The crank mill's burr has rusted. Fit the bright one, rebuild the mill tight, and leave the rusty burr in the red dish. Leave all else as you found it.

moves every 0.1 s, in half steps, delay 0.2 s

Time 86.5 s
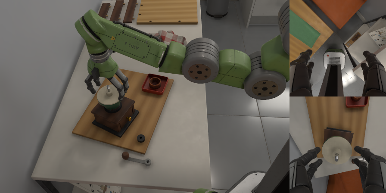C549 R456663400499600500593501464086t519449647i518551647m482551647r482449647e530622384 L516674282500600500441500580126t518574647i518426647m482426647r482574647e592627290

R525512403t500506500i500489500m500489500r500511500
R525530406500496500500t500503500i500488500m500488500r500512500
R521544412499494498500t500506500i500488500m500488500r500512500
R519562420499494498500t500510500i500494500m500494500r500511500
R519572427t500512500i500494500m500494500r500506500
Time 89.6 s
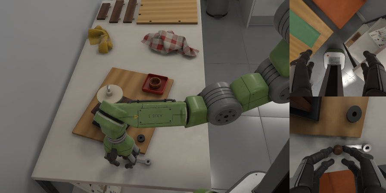C549 R465704356500600500597500474024t518481647i518521647m482517647r482483647e542648368 L516674282500600500441500580126t518574647i518426647m482426647r482574647e592627290

Rm500495500r500505500
Rm500495500r500506500
Rm500495500
Rm500495500r500505500
Rt500506498i500492498m500494497r500507497
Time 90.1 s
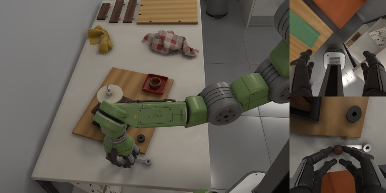C549 R465704356500600500597500474024t519481647i518521647m482510647r482491647e542648368 L516674282500600500441500580126t518574647i518426647m482426647r482574647e592627290

Rt500515494i500480492m500482490r500518490
Rt500522490i500469485m500472482r500528481
R502494499t500523489i500468484m500471481r500530480
R501476502500498500500t500522490r500529481
R498450505500494500500
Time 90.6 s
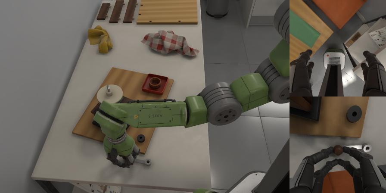C549 R465704356500600500597500474019t519484646i518518646m482506645r482496645e542648368 L516674282500600500441500580126t518574647i518426647m482426647r482574647e592627290

R487426521500484500500
R477410536501474502500
R470402545501466502500
R468400546500464500500
R468400546500464500500
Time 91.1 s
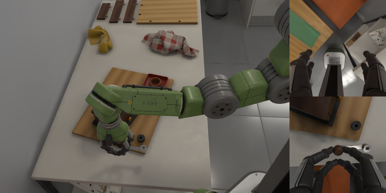C549 R462688362499600500599501488018t519484646i518518646m482505645r482496645e539641369 L516674282500600500441500580126t518574647i518426647m482426647r482574647e592627290

R467400547499464503500
R468402548499462503500
R467406551501462502500
R461416557501462502500
R458430560501464502500
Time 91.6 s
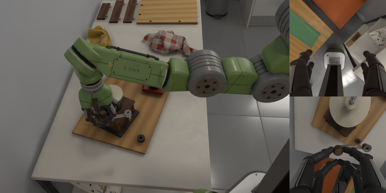C549 R452663374498600499598502521018t519484646i518518646m482505645r482496645e529623374 L516674282500600500441500580126t518574647i518426647m482426647r482574647e592627290

R463454556501470502500
R468474546501478502500e464478522
R479490532501486502500e472496516
R489494520501490502500e483502510
R496496509e490504506 Le496498500
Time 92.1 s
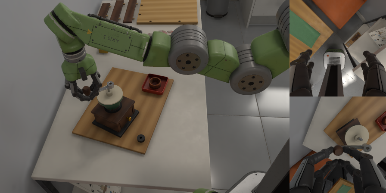C549 R442650388498600499589503546018t519484646i518518646m482505645r482496645e519608381 L516674282500600500441500581126t518574647i518426647m482426647r482574647e592627290

hold
hold
hold
R504498500
hold
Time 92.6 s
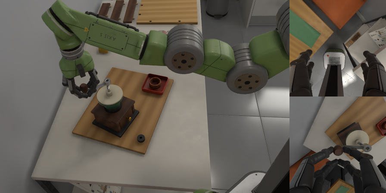C549 R440650390497600499587503548018t519484646i518518646m482505645r482496645e516608382 L516674282500600500441500580126t518574647i518426647m482426647r482574647e592627290

hold
R502506499
R499514498
R500520500
R502520499
R503518501
R504514500
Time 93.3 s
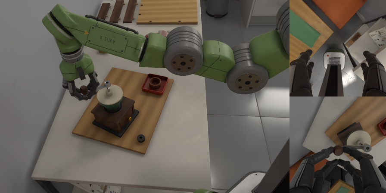C549 R440654390497600499587503548018t519484646i518518646m482505645r482496645e516611382 L516674282500600500441500580126t518574647i518426647m482426647r482574647e592627290

R504508500
R504506500
hold
hold
hold
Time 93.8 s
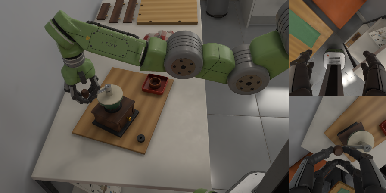C549 R439657390497600499587503548018t519484646i518518646m482505645r482496645e516613382 L516674282500600500441500581126t518574647i518426647m482426647r482574647e592627290

R503502498
R503508498
R503510498
R502508499501500497500t500516493i500475489m500478487r500522487
R502508499504500491500t500505498i500491497m500492496r500508496
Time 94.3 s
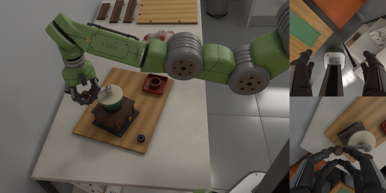C549 R439659390497600499587503548018t519484646i518518646m482505645r482496645e516614382 L516674282500600500441500581126t518574647i518426647m482426647r482574647e592627290

R499508498506500490500t500499500i500501500m500501500r500499500
R501506497506500490500t500499500i500501500m500501500r500499500
R502504496507500492500t500499500i500501500m500501500r500499500
R503500498504500495500t500498500i500501500m500502500r500498500
R503500498502500496500t500494500i500505500m500507500r500493500
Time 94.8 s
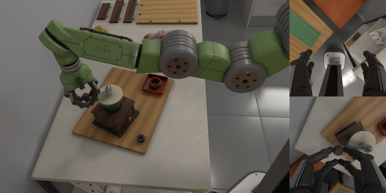C549 R439662390505600503587494548023t519482646i518521646m482508646r482493646e513611381 L516674282500600500441500581126t518574647i518426647m482426647r482574647e592627290

Rt500490500i500511500m500517500r500483500
R503494501t500493500i500509500r500483500
R504476500t500498500i500504500
R506454499i500498500e496482500 Le496498500
R518438495i500496500m500503500
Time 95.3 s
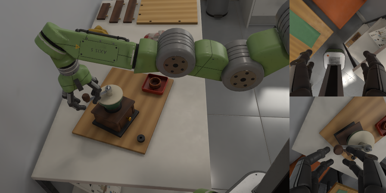C549 R439661389507600505587491548041t519473646i518530647m482522646r482478646e511609380 L516674282500600500441500580126t518574647i518426647m482426647r482574647e592627290

R531438489t499499501m500502501r500498501
R555466480498502501500
R575504474499504503500t500499500
R581542473499504503500
R578566472497504502500
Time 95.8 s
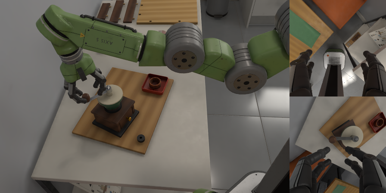C549 R446650387506600504588493547037t518473647i518527646m482526647r482474647e516605379 L516674282500600500441500580126t518574647i518426647m482426647r482574647e592627290

R572584473497504502500
R567590476498504501500
R565594477498504501500
R565592477498504501500
R565590477498504501500
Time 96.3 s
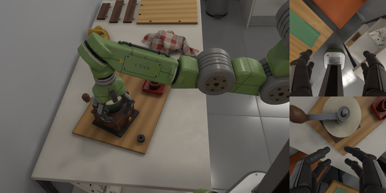C549 R464669380503600502590497544037t519473646i518526646m482527647r482473647e536624376 L516674282500600500441500580126t518574647i518426647m482426647r482574647e592627290

R562586479498504504500
R554574481
R542558485498502501500
R529538490498502501500
R521526493
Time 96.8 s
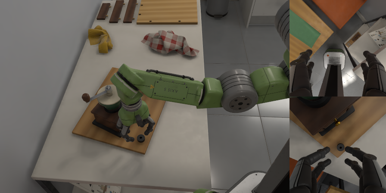C549 R480692374500600501591500541037t519473646i518526646m482526647r482473647e556644374 L517674282500600500441500580126t518574647i518426647m482426647r482574647e592627290

R513514495
hold
R503498501
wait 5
R502498499
hold
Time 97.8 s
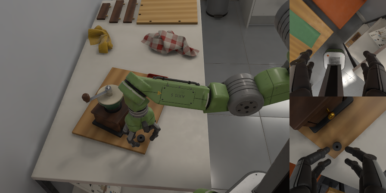C549 R482696373500600500591500541037t519473646i518526646m482526647r482473647e558647374 L516674282500600500441500580126t518574647i518426647m482426647r482574647e592627290

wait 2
R501514497
R500528496t500502500i500498500m500497500r500504500
R501530497t500504500i500495500m500494500r500506500
R500524500t500504500
R503516501t500504500i500495500m500494500r500506500
R504510500t500504500i500495500m500494500r500506500
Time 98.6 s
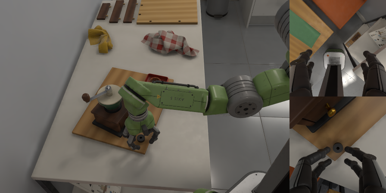C549 R482701373500600500591500541034t519475646i518525646m482524647r482476647e558649374 L516674282500600500441500580126t518574647i518426647m482426647r482574647e592627290

R504504500t500504500i500495500m500494500r500506500
Rt500502500i500499500m500494500r500506500
Rt500499500i500501500m500494500r500506500
Rm500494500r500506500
Rm500494500r500506500
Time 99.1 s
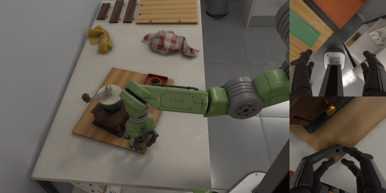C549 R482703373500600500591500541025t519479647i518520647m482516647r482484647e559650374 L516674282500600500441500580126t518574647i518426647m482426647r482574647e592627290

Rm500494500r500506500
Rm500494500r500506500
Rt500504499i500495499m500495498r500505498
Rt500510497i500485495m500487493r500513493
Rt500516494i500477491m500480488r500521488
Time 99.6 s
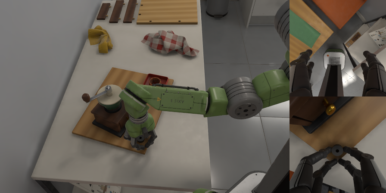C549 R482703373500600500591500541027t519478647i518521647m482507647r482492647e559650374 L516674282500600500441500580126t518574647i518426647m482426647r482574647e592627290

Rt500517494i500476490m500479488r500522488
hold
hold
R502476499
R501452502
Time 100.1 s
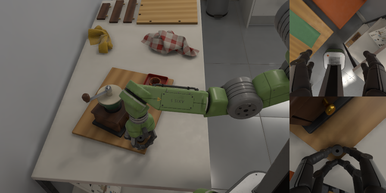C549 R482703373500600500591500541022t519481646i518518646m482505645r482495646e559650374 L516674282500600500441500580126t518574647i518426647m482426647r482574647e592627290

R500434504500496500500
R498426508500492500500
R492420514500486500500
R488418523502480499500
R482418533502470499500e465454511
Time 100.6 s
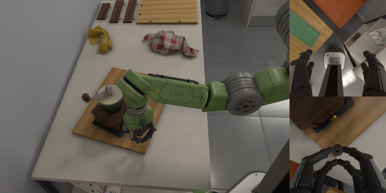C549 R481692374500600500590500543022t519481646i518518646m482505645r482495646e557645374 L516674282500600500441500580126t518574647i518426647m482426647r482574647e592627290

R477418541500462500500e460456514 Le497502499
R470420552500450500500
R464422562500442500500
R461428568500438500500
R462434567500438500500e450442529 Le497502499
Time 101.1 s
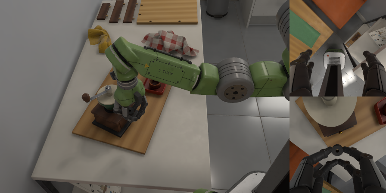C549 R475671383500600500573500568022t519481646i518518646m482505645r482495646e549632377 L516674282500600500441500581126t518574647i518426647m482426647r482574647e592627290

R470448556501448502500
R478460542501460502500e467472519 Le497502499
R487474526503472501500
R493480516501484502500
R499490507500492500500
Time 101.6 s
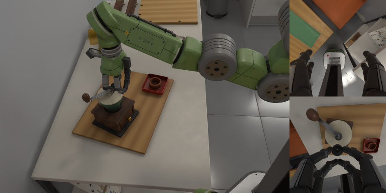C549 R466656399500600500533500594022t519481646i518518646m482505645r482495646e538617384 L516674282500600500441500581126t518574647i518426647m482426647r482574647e592628290

hold
hold
R502498499
hold
hold
hold
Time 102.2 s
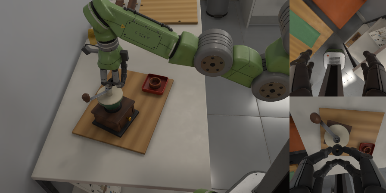C549 R464654401500600500526500597022t519481646i518518646m482505645r482495646e536615385 L516674282500600500441500580126t518574647i518426647m482426647r482574647e592628290

R490498503
R476500507
R475506505
R485512502
R496514500
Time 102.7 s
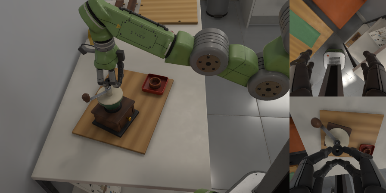C549 R461654402500600500526500597022t519481646i518518646m482505645r482495646e533615385 L516674282500600500441500580126t518574647i518426647m482426647r482574647e592628290

R503514501
R504512500
R504508500
hold
hold
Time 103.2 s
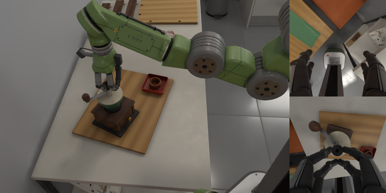C549 R459658402500600500526500597022t519481646i518518646m482505645r482495646e532617386 L517674282500600500441500580126t518574647i518426647m482426647r482574647e592628290

hold
R501498497501516502500t500521490i500471486m500473483r500527483
R500498496501534502500t500522490i500469485m500472482r500528482
R498498492500556500500t500523490m500471482r500529482
R496498489500574500500i500468485
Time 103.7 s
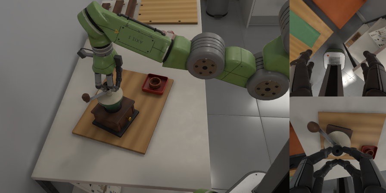C549 R459659402500600500533500594021t519481646i518518646m482505645r482495646e532618386 L516674282500600500441500581126t518574647i518426647m482426647r482574647e592628290

R493498488500596500500
R490498490501610502500
R486498492501618502500
R485498494499618503500
R485498497498618501500
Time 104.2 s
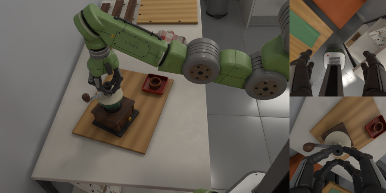C549 R457659399500600501590500543021t518482646i518519646m482505645r482495646e529622385 L516674282500600500441500581126t518574647i518426647m482426647r482574647e592628290

R484498500498618501500
R484498504500618500500
R486498508501618502500
R488498511501618502500
R491498512499618503500
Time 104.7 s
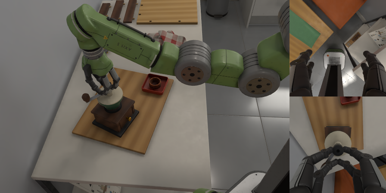C549 R452659400500600500582500442021t519483646i518520647m482505645r482495646e524624386 L516674282500600500441500581126t518574647i518426647m482426647r482574647e592628290

R494498515499620503500
R497498515501618502500t500521490i500466483r500529481
R500498516500618500500
R504498516500618500500
R509498516501620502500
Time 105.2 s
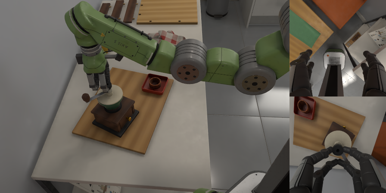C549 R451659404500600500479500402021t519482646i518519646m482505645r482495646e521624388 L517674282500600500441500581126t518574647i518426647m482426647r482574647e592628290

R512498514501618502500i500468484
R514498513499618503500
R517498509499620503500
R519498505500620500500
R519498501500618500500
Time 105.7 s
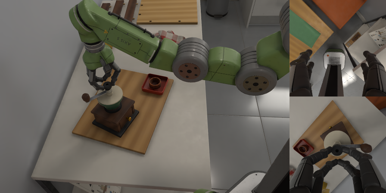C549 R454659407499600500404499471021t519480646i518517646m482505645r482495646e523625389 L517674282500600500441500580126t518574647i518426647m482426647r482574647e592628290

R519500496500618500500
R518498495501616502500i500470485
R514498492500600500500
R511498491500578500500t500518493i500477490m500478487r500523487
R508498493500552500500t500506498i500492497m500492496r500508496
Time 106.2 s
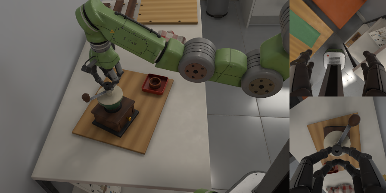C549 R457659407500600501420499560021t519480646i518517646m482505645r482495646e527624389 L517674282500600500441500580126t518574647i518426647m482426647r482574647e592628290

R505498497500532500500t500499500i500501500m500501500r500499500
R503498498500516500500t500499500m500501500r500499500
Rt500499500i500502500m500501500r500499500
Rt500499500i500502500m500502500r500498500
Rt500495500i500506500m500507500r500493500
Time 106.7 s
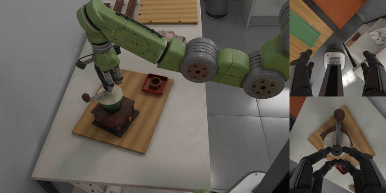C549 R458659406500600500445500584026t519477647i518519646m482507646r482493646e528624388 L516674282500600500441500581126t518574647i518426647m482426647r482574647e592628290

Rt500492500i500506500m500514500r500486500
R504498500t500494499i500504500m500515500r500485500
Rt500499500
R503498501500488500500t500503500
R501496502500470500500t500505500
R498496505500442500500t500504500
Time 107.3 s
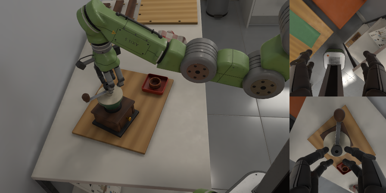C549 R458659406500600500445500584038t519470646i518525646m482521646r482478646e528624388 L516674282500600500441500580126t518574647i518426647m482426647r482574647e592628290

R493498508500416500500
R489498509500396500500
R487498505500386500500
R488496502498380501500
R487496498498380501500
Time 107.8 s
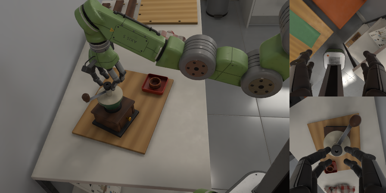C549 R456659407500600501408500540033t519475646i518525646m482524646r482476646e527621389 L516674282500600500441500580126t518574647i518426647m482426647r482574647e592628290

R485496494500380500500
R487496489501380502500
R489498485500380500500e490488494
R494498485500380500500e492494493
R497498483500382500500e492498493
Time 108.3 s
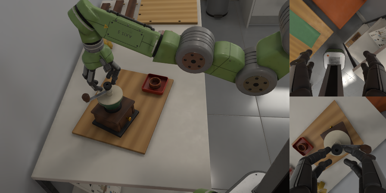C549 R452659407500600500422500438033t519475646i518525646m482524646r482476646e525615389 L516674282500600500441500580126t518574647i518426647m482426647r482574647e592628290

R499496482500382500500e498500492
R504498482500380500500e498504492
R508496482500380500500e501504493
R511498482500380500500e505504493
R514498485500380500500e508504493
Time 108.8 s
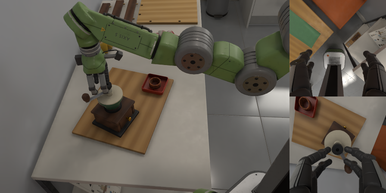C549 R450659402500600500517500401033t519475646i518525646m482524646r482476646e524614387 L516674282500600500441500581126t518574647i518426647m482426647r482574647e592628290

R518498487500380500500e510506494
R520498491500380500500t500502500i500498500m500499500r500502500e513502495 Le497502499
R522498494500380500500t500505500i500495500m500496500r500504500e512500498
R522498499500378500500e515500498 Le497502499
R523498503500380500500t500505500i500495500r500504500e510506501
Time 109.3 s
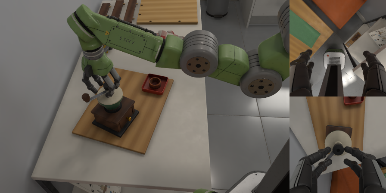C549 R453659399500600500595501468033t519476646i518524646m482524646r482476646e527615385 L516674282500600500441500580126t518574647i518426647m482426647r482574647e592628290

R520498507500380500500t500504500i500500499m500496501r500504500e508506502
R518498511500380500500t500499500r500504501e508498502 Le497502499
R516498512502384499500t500499500m500496501r500504501e505496504
R513498511502402499500m500495500r500505500e500502504
R509498508500426500500i500501501m500494500r500506500e497504506
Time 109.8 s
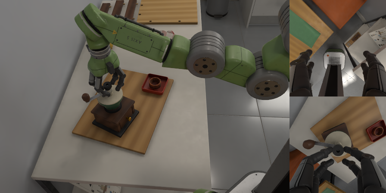C549 R458659400499600500572500569026t519481647i518523646m482519647r482482646e532616385 L516674282500600500441500580126t518574647i518426647m482426647r482574647e592628290

R506496506500460500500m500494500r500506500
R504498502500486500500m500494500r500505500
Rm500494500r500506500
Rm500494500r500506500
Rt500502499i500498499m500498499r500502499
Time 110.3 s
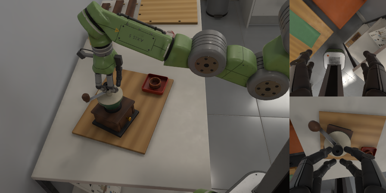C549 R459659402500600500526500597028t519479647i518523647m482511647r482489647e532616386 L516674282500600500441500581126t518574647i518426647m482426647r482574647e592629290

Rt500510496i500485495m500488493r500512493
Rt500518493i500474490m500477486r500523486
Rt500520492i500473489m500475485r500525485
hold
Rt500520491i500474488m500475485r500524485
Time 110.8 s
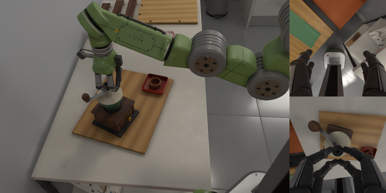C549 R459659402500600500526500597023t519481646i518520646m482506645r482495645e532616386 L516674282500600500441500580126t518574647i518426647m482426647r482574647e592629290

R505496497500512500500t500522490i500471486m500473483r500527483
R503496494500534500500m500472483
R499496489500566500500
R497496486500598500500
R492496486501616502500e482512496
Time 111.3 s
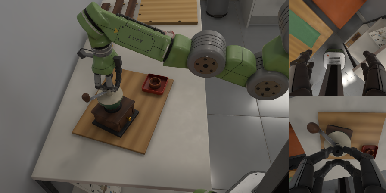C549 R459659402500600500536500593021t519482646i518519646m482505645r482495645e532617385 L516674282500600500441500580126t518574647i518426647m482426647r482574647e592629290

R489496488501624502500e485502497
R487496489501624502500e483496498
R484496493499624503500e478496501 Le497492499
R483496498499624503500e479496503
R485496502498624501500e480496505
